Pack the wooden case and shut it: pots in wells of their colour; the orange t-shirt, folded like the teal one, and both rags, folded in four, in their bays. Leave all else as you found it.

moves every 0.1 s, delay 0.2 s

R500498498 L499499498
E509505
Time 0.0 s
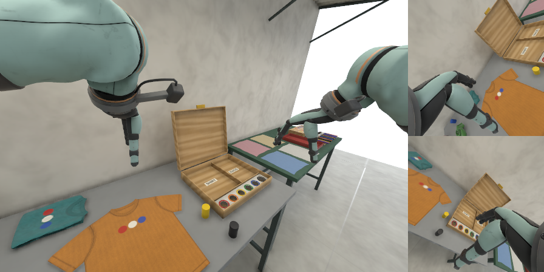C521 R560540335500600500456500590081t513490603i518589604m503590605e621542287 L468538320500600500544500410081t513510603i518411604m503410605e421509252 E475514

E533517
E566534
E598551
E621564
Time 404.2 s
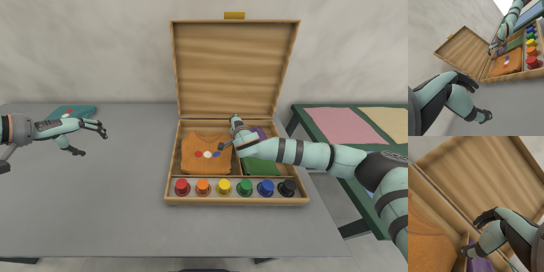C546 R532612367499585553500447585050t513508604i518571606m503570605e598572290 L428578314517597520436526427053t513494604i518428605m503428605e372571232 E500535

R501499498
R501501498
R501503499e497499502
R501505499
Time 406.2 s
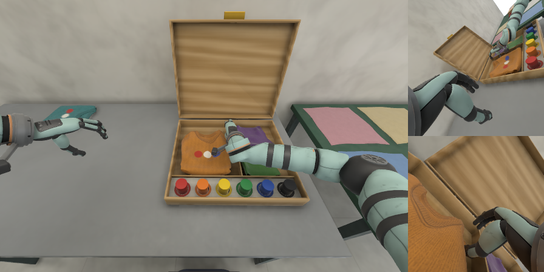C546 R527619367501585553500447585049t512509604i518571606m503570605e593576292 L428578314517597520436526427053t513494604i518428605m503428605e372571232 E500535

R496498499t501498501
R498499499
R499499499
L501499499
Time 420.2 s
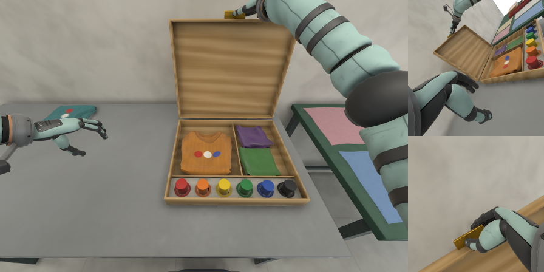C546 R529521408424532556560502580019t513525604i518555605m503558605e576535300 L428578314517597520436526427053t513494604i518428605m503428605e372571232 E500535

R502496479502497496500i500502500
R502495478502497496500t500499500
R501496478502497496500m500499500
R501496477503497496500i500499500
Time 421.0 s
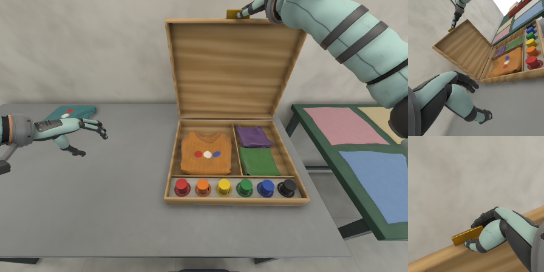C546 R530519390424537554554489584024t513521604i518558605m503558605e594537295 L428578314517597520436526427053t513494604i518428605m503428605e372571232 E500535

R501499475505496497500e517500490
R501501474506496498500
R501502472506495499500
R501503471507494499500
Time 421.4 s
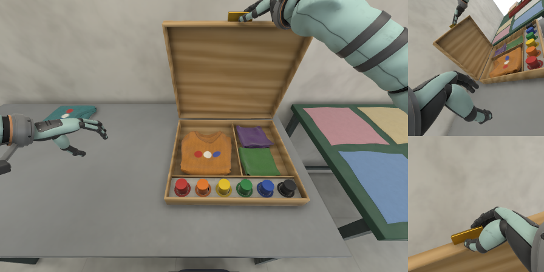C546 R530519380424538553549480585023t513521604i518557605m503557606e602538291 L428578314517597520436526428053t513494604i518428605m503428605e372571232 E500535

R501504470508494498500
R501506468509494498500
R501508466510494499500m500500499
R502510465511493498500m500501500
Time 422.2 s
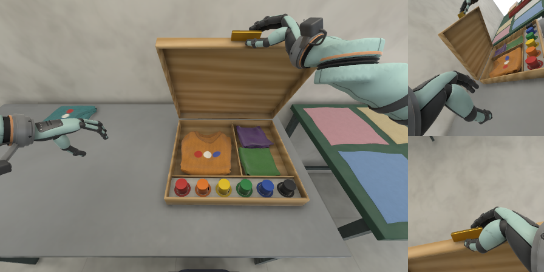C546 R531525353417528548532454583023t513521604i518557605m504557605e620549277 L428578314517597520436526428053t513494604i518428605m503428605e371571233 E500535

R501518465512492495500
R501520467512492495500
R501521468512492495500
R501522468512492495500
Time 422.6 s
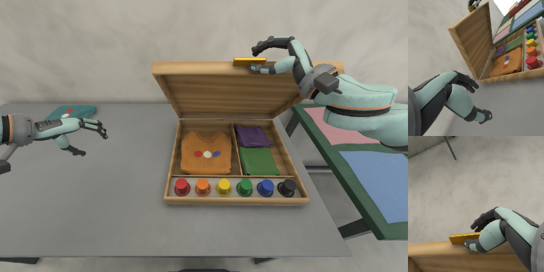C546 R531533337414525543520438576024t513521604i518557605m504557605e627557267 L428578314517597520436526428053t513494604i518428605m503428605e371571233 E500535

R501524469512492494500t500502500
R501526471512493493500
R501526472512493493500
R500528473512493492500t500503500
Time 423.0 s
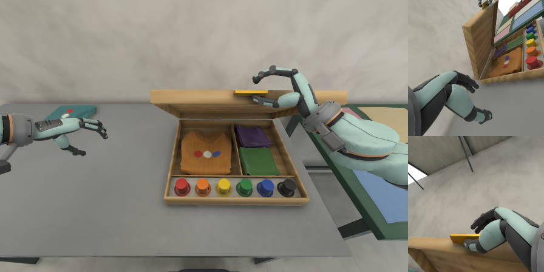C546 R531542324411525538508426567025t513520604i518557605m504557605e630570256 L428578314517597520436526428053t513494604i518428605m503428605e371571233 E500535

R500529474512493491500
R501530476512493491500
R501531478512493491500
R500531480511494490500t500503499
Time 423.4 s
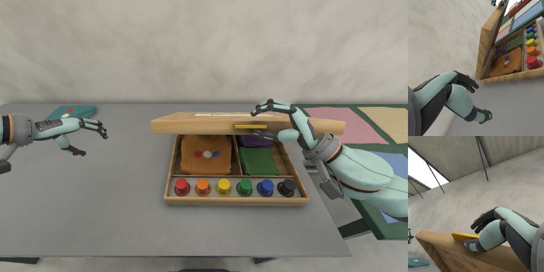C546 R531556310411529534490414550025t513520605i518557605m504557605e630583244 L428578315517597520436526427053t513494604i518428605m503428605e371571233 E500535

R500532481511494490500t500504499e491521477
R501532483511494490500e490520479
R501532485510495490500
R500531487510496490500
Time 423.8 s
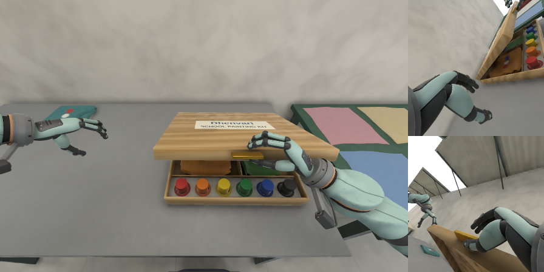C546 R531571301412536531474409532024t513521605i518557605m504557605e627594233 L428578315517597520436526427053t513494604i518428605m503428605e371571233 E500535

R500529489509496490500t499503499
R501527490508497490500
R501525491508497490500
R500523492507497491500
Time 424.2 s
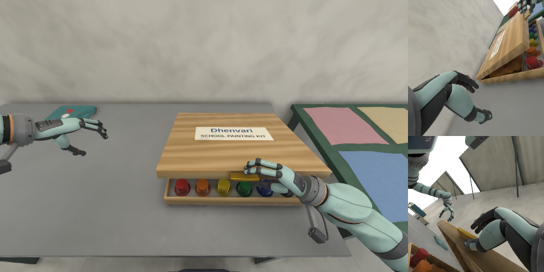C546 R531585295416544532459410516023t513522604i518557605m504557605e625599226 L428578315517597520436526427053t513494604i518428605m503428605e371571233 E500535

R500521494506498492500
R500519495506499493500t499501500
R500516495505499493500
R500514496504499494500
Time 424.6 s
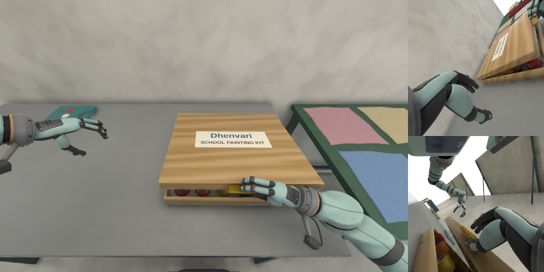C546 R531596292421551534447415504022t513523604i518557605m504557605e625599223 L428578315517597520436526427053t513494604i518428605m503428605e371571233 E500535

R500512497504499495500t500501500
R500511497503499495500
R500509497503499496500t500501500
R500506498502499497500
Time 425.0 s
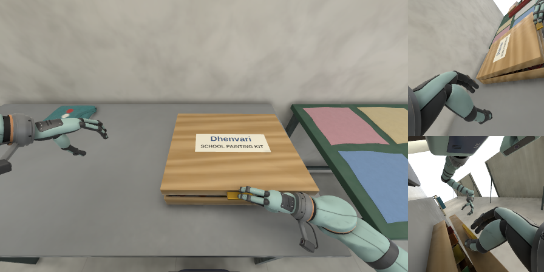C546 R531604290425555537440420497023t512522604i518557605m504557605e625599222 L428578315517597520436526427053t513494604i518428605m503428605e371571233 E500535

R500505498502500497500e499502500
R500504498502500497500
R500504499501500498500
R500503499501500498500
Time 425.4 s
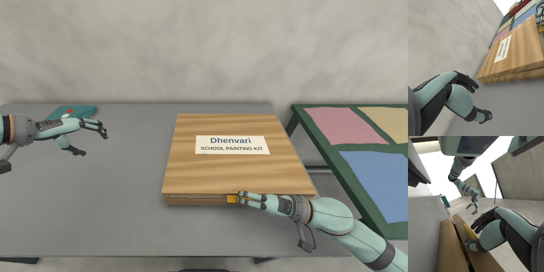C546 R531608290428557539436423494024t512521604i518557605m504557605e624599221 L428578315517597520436526427053t513494604i518428605m503428605e371571233 E500535

R500503498501500498500t500502500
R500503498501500498500
R501503499501500499500t501500500
R501503499t500499500
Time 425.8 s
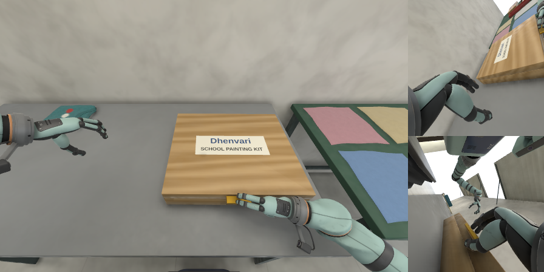C546 R531610290429558540434425492023t512522604i518557605m504557605e624599221 L428577315517597520436526427053t513494604i518428605m503428605e371571233 E500535

R500504499501500500500i500497500
Rt500499500i500495500
R499502500i501494499
R499502500500500499500i501492499
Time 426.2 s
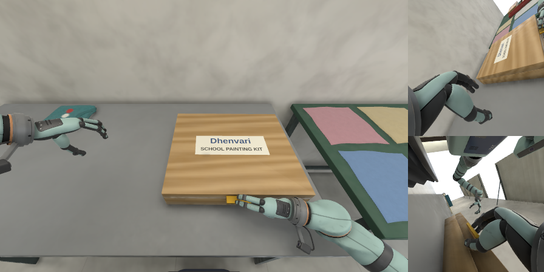C546 R531611290429558540434426491025t513522604i517561606m503558605e624600221 L428578315517597520436526427053t513494604i518428605m503428605e371571233 E500535

R499502500i501491499
Rt500496500i501494499m500502500
R499501500t500491500i501500499m500509500
R499500499t500485500i501508499m500515500
R500499497t500482500i501516499m500517500
R501498495t500481500i501522499m500518500
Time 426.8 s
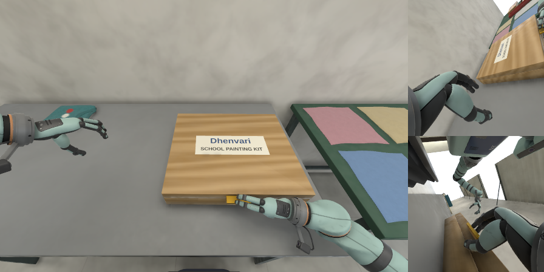C546 R531611290429558541434425491030t513519604i517562606m503560605e624600221 L428578315517597520436526427053t513494604i518428605m503428605e371571233 E500535

R503496492t500482499i500518500m500518500
R505496489t500486499m500513500
R507496486i499505499
R509496485i499502499
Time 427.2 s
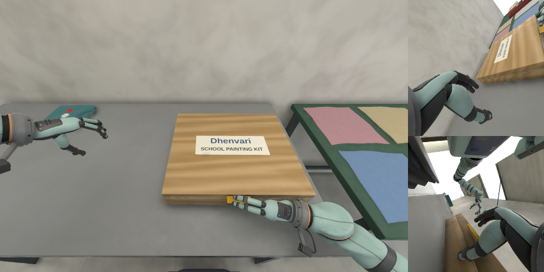C546 R531610288430558541433426491073t512497605i519583605m503582606e625598219 L428577314517597520436526427053t513494604i518428605m503428605e371571233 E500535

R511493486
R513488488i500503499
R516482492
R518478496
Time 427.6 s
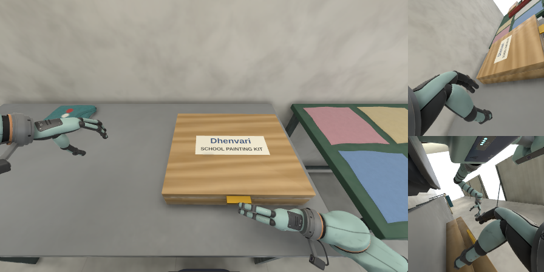C546 R535609282430558541433426491081t512489603i517586605m503589606e627595211 L428577315517597520436526427053t513494604i518428605m503428605e371571233 E500535

R520476500
R523475502
R527474504
R530475505
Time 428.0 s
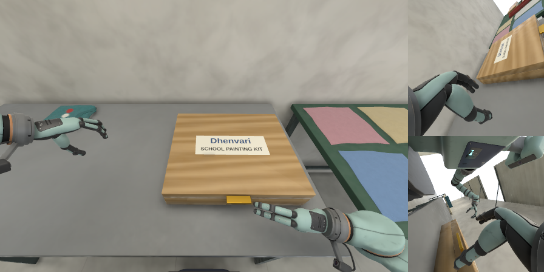C546 R543600280430559541433426491081t512489603i518588605m503589606e630588207 L428577315517597520436526427053t513494604i518428605m503428605e371571233 E500535

R531477506e502492494
R532478506
R530479506
R527481506
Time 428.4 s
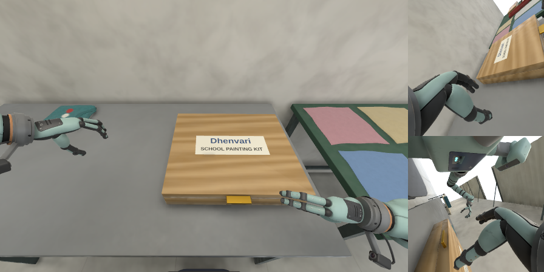C546 R556589283430559540433426491081t512489603i518588605m503589606e632581204 L428578315517597520436526428053t513494604i518428605m503428605e371571233 E500535

R522485505
R516488503
R509493501
hold
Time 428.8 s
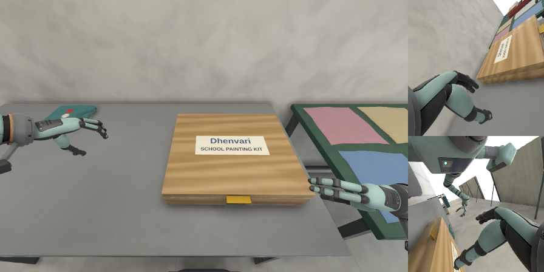C546 R568581285430558540433426491081t512489603i518588605m503589606e633578203 L428578315517597520436526427053t513494604i518428605m503428605e371571233 E500535

hold
hold
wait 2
R499499501
hold
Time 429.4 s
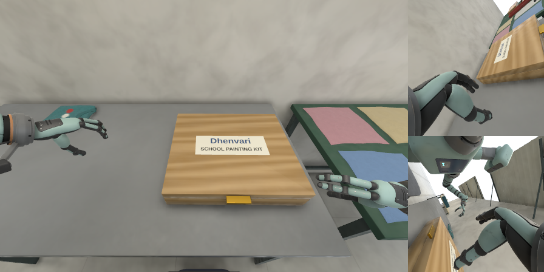C546 R570580286430558541433426491081t512489603i518588605m503589606e633577203 L428578315517597520436526427053t513494604i518428605m503428605e371571233 E500535

hold
hold
hold
hold
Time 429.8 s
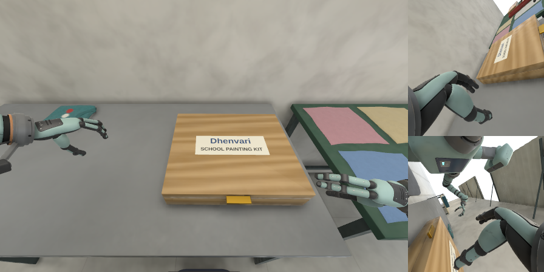C546 R570580287430558541433426491081t512489603i518588605m503589606e634577204 L428578315517597520436526427053t513494604i518428605m503428605e371571233 E500535

hold
hold
hold
R500498499
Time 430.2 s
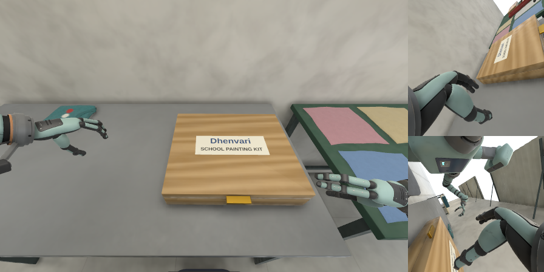C546 R570580287430558541433426491081t512489603i518588605m503589606e634577204 L428578315517597520436526427053t513494604i518428605m503428605e371571233 E500535

hold
hold
hold
hold
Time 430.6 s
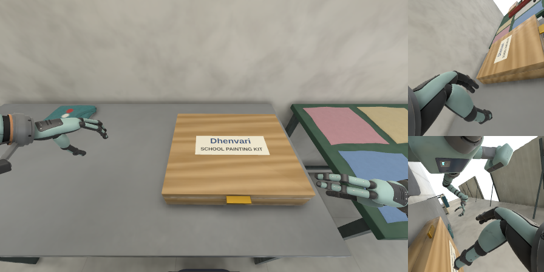C546 R570580287430558541433426491081t512489603i518588605m503589606e634577204 L428578315517597520436526427053t513494604i518428605m503428605e371571233 E500535

done
